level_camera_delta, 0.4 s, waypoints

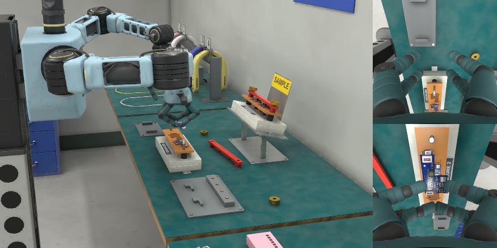R -30 516 1550, -2 100 8, -97 0 -25, 21, tips 19 -18 109, 19 19 109, -19 6 107, -19 -5 107. L -89 486 1812, 0 100 0, 97 0 23, 42, tips 19 29 131, 19 -29 131, -19 -29 131, -19 29 131. Base. Camera 1436, 0 31 95, 100 0 0

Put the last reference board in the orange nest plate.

R486539577501500500485t500506497i500490493m500495496r500505496 L500500501500500500501t500500500i500500500m500500500r500500500 B500500500
